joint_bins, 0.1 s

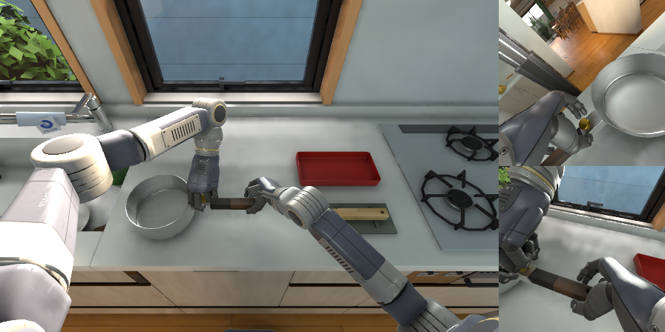R joints 48 26 -86 99 18 -54 55, 481 0 60, 1 50 -87, 100 -1 1, 36, tips 15 21 125, 24 72 125, 6 73 125, -10 40 66, -21 39 60. L joints 11 75 -93 45 98 -111 -153, 482 132 90, 0 0 -100, 98 -18 0, 36, tips 15 -21 125, 24 -72 126, 6 -72 125, -10 -40 66, -21 -39 60. Torso joints 665. Base. Camera 111 0 672, 64 0 -77, 0 -100 0

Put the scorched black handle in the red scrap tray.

129 127 127 129 128 127 128 72 128 136 128 128 122 128 128 121 128 128 128 128 128 128 128 128 128 128 129 128 128 129 67 128 119 128 129 135 128 128 135 129 128 128 128 128 128 128 128 128 128 128
